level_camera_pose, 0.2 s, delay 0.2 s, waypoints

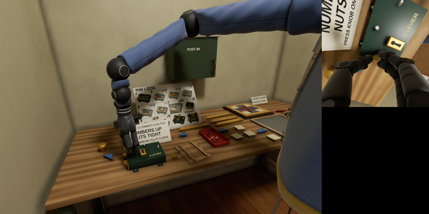R -168 420 626, 0 100 1, 57 1 -82, 10, tips 0 -17 176, 15 15 177, -15 16 177. Base. Camera 484, -2 34 94, 100 5 0
R458605406500600501557501418010t500500500i500500500m500500500 B500500500

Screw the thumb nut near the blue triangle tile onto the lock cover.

R459605406500600501481501402001t500524488i500483492m500483492 B500499500
